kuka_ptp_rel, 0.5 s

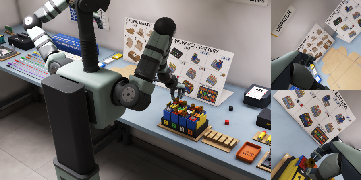R joints 143 3 23 130 30 19 22, 461 -149 129, 0 0 -100, 99 -15 0, 25, tips 13 21 105, 20 58 105, 5 58 105, -8 34 55. L joints 170 60 50 103 84 -19 -53, 435 359 400, 0 0 -100, -100 0 0, 81, tips 13 10 103, 18 -89 104, 3 -89 105, -11 -90 102. Torso joints 739. Base. Camera -854 -1016 1087, 66 57 -50, 63 -78 -6

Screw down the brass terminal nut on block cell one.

R: PTP_REL {A1 -1.20, A2 10.48, A3 -21.33, A4 -8.22, A5 -46.20, A6 -18.90, A7 -71.53}
L: PTP_REL {A1 -0.07, A2 0.13, A3 -0.05, A4 0.12, A5 -0.09, A6 0.12, A7 0.04}
SET_torso({t1 0.9})
